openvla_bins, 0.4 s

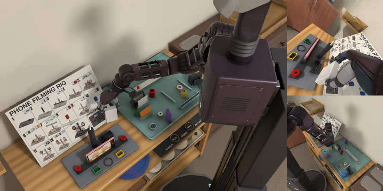R -152 63 1284, 1 66 75, -92 30 -25, 50, tips 13 6 104, 20 69 105, 5 69 105, -8 36 47, -18 35 42. Base. Camera 1184, -1 -65 -76

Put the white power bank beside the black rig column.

128 141 143 128 128 128 112 128 128 128 128 128 128 128 128 128 128 128 128 128 128 128 128 128 128
